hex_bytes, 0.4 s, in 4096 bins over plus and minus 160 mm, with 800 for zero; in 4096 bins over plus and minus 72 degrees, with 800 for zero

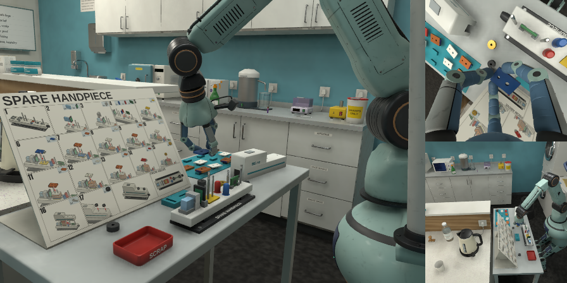R -8 209 852, 23 92 33, -50 40 -77, 21, tips 0 -14 143, 21 7 145, -20 5 145. Base. Camera 327, 1 22 98, 100 -4 0

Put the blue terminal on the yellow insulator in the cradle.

B16AC76628098067F9F47800800800800800800800800800800800800
